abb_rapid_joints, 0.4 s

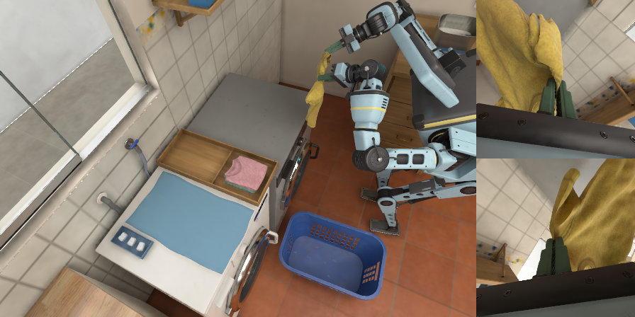R joints 159 36 -88 103 -103 69 -172, 591 -95 1213, 81 28 -51, -58 51 -64, 2. L joints 133 28 -54 102 60 -91 -14, 595 92 1214, 81 -29 -51, 58 33 74, 5. Torso joints 321. Base. Camera 581 1070 2023, 24 -53 -82, -95 -28 -10
T_ROB_R: MoveAbsJ [158.8,35.9,-88.0,102.7,-103.1,68.7,-172.2], vmax, fine, tool0;
T_ROB_R: g_MoveTo 2.5;
T_ROB_L: MoveAbsJ [133.1,27.8,-53.7,101.7,60.1,-91.0,-13.7], vmax, fine, tool0;
T_ROB_L: g_MoveTo 5.2;
Set_torso [320.8];
Set_base [0.0,0.0,0.0];

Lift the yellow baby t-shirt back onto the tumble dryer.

T_ROB_R: MoveAbsJ [158.6,35.8,-88.1,102.5,-103.2,68.6,-172.4], vmax, fine, tool0;
T_ROB_R: g_MoveTo 2.8;
T_ROB_L: MoveAbsJ [133.0,27.7,-53.8,101.4,60.0,-90.8,-13.8], vmax, fine, tool0;
T_ROB_L: g_MoveTo 7.0;
Set_base [57.1,-0.1,0.0];
